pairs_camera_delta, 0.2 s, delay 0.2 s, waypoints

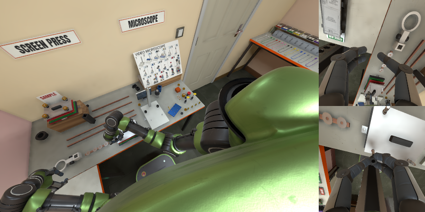R -288 233 742, 0 52 85, 65 -65 39, 6, tips 0 -11 145, 12 13 146, -12 11 146. L -525 389 572, 0 52 85, -66 -64 40, 24, tips 0 21 145, 12 -20 146, -12 -20 146. Base. Camera 879, 0 -52 -85

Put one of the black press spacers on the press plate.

R: position x=-3 y=+0 z=+8 rotation rx=-0.2 ry=-0.1 rz=+0.4 grip=-6 thumb thumb_x=+0 thumb_y=+9 thumb_z=-4 index index_x=+0 index_y=-9 index_z=-4 middle middle_x=+0 middle_y=-7 middle_z=-3 | L: position x=+0 y=-1 z=+0 rotation rx=-0.1 ry=-0.2 rz=+0.7 grip=+1 thumb thumb_x=+0 thumb_y=+0 thumb_z=+0 index index_x=+0 index_y=+0 index_z=+0 middle middle_x=+0 middle_y=+0 middle_z=+0 | base forward=+0 left=+0 turn_left=+0.0
